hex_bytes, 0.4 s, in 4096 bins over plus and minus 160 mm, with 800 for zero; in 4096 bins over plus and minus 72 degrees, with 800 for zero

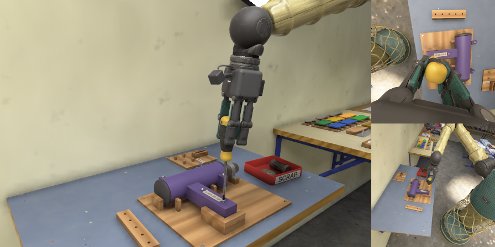R 108 184 618, -12 99 -1, -27 -2 96, 31. Base. Camera 411, 0 25 97, 100 -1 0

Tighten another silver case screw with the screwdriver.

82F79380976B803C2DCD0800800800
